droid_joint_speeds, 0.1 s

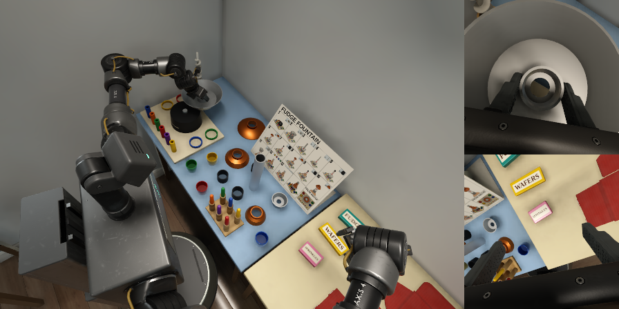R joints 131 34 -124 85 -68 33 144, 605 -298 1089, 17 16 -97, -3 -98 -17, 110. L joints 113 89 -115 107 -68 -23 -44, 453 644 895, 43 27 -86, 53 -85 0, 55. Torso joints 667. Base. Camera 191 -323 1867, 24 50 -83, 93 -37 4

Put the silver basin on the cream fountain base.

[0.01, -0.01, 0.00, -0.02, -0.01, 0.02, -0.01, 0.00, 0.64, 0.78, -0.10, 0.56, -0.37, 0.15, -0.76, 0.58, -0.008, 0.000, 0.000, 0.00]
